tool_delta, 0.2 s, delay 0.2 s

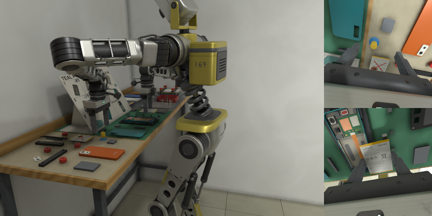R -85 354 1281, 0 100 0, 28 0 96, 62. L -269 346 995, 0 100 -1, -29 -1 -96, 87. Base. Camera 410, -1 27 96, 100 3 0

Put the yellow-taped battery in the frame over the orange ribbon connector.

R516444514500500502497 L500500501 B500500500
